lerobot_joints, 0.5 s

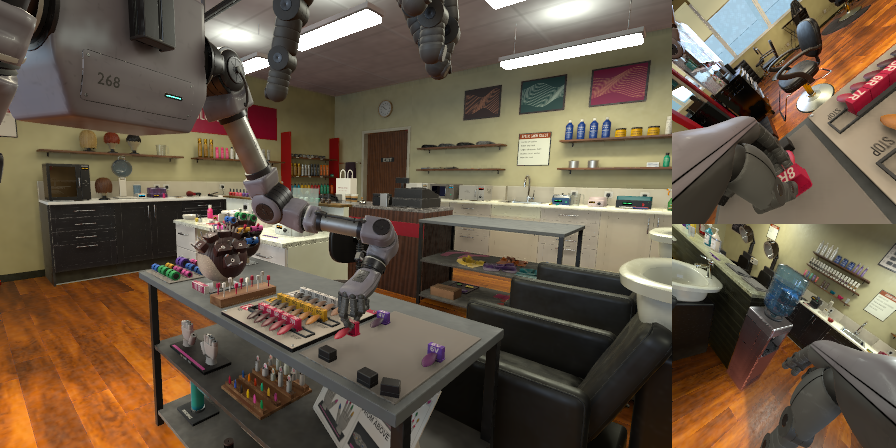R joints 39 21 114 -151 109 -166, 542 -209 504, 6 12 -99, 100 3 7, 96, tips 15 -12 123, 26 105 124, 5 106 125, -16 106 122, -40 102 103. L joints 2 28 80 63 -100 -117, 322 373 69, 1 -4 -100, 38 93 -3, 12, tips 15 -31 124, 21 -57 126, 5 -58 125, -11 -40 63, -27 -38 57. Torso joints 603. Base. Camera 639 -451 431, -40 91 -13, 91 41 1
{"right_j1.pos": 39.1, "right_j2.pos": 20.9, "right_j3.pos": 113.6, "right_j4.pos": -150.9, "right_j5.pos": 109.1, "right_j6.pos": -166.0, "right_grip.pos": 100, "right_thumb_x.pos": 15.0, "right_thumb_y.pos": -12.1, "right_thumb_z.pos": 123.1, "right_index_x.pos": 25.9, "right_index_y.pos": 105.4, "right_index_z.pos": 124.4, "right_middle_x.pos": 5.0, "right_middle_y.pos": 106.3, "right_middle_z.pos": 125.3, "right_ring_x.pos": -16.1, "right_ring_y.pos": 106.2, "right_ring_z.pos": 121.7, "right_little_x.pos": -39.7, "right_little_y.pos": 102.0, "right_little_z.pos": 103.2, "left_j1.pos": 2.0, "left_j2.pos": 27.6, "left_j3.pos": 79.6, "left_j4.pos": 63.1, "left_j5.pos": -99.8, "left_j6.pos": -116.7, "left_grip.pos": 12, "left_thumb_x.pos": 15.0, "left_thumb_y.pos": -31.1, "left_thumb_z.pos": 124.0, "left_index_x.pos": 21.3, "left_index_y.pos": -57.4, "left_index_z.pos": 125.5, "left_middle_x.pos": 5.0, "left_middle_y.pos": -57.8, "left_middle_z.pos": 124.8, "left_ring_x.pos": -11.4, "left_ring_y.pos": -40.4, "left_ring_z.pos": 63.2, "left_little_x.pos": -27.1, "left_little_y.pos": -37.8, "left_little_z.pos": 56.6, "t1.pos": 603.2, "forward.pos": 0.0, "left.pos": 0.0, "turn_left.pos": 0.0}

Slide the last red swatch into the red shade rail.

{"right_j1.pos": 39.2, "right_j2.pos": 20.8, "right_j3.pos": 113.6, "right_j4.pos": -151.0, "right_j5.pos": 109.1, "right_j6.pos": -166.1, "right_grip.pos": 100, "right_thumb_x.pos": 15.0, "right_thumb_y.pos": -12.0, "right_thumb_z.pos": 123.1, "right_index_x.pos": 25.9, "right_index_y.pos": 105.4, "right_index_z.pos": 124.4, "right_middle_x.pos": 5.0, "right_middle_y.pos": 106.3, "right_middle_z.pos": 125.3, "right_ring_x.pos": -16.1, "right_ring_y.pos": 106.2, "right_ring_z.pos": 121.8, "right_little_x.pos": -39.7, "right_little_y.pos": 102.0, "right_little_z.pos": 103.2, "left_j1.pos": -18.3, "left_j2.pos": 41.4, "left_j3.pos": 91.9, "left_j4.pos": 88.2, "left_j5.pos": -90.9, "left_j6.pos": -120.9, "left_grip.pos": 0, "left_thumb_x.pos": 17.0, "left_thumb_y.pos": -51.0, "left_thumb_z.pos": 118.1, "left_index_x.pos": 20.3, "left_index_y.pos": -46.0, "left_index_z.pos": 121.6, "left_middle_x.pos": 5.0, "left_middle_y.pos": -47.9, "left_middle_z.pos": 121.1, "left_ring_x.pos": -11.4, "left_ring_y.pos": -40.9, "left_ring_z.pos": 58.5, "left_little_x.pos": -27.2, "left_little_y.pos": -38.3, "left_little_z.pos": 53.6, "t1.pos": 603.2, "forward.pos": 0.0, "left.pos": 0.0, "turn_left.pos": 0.0}
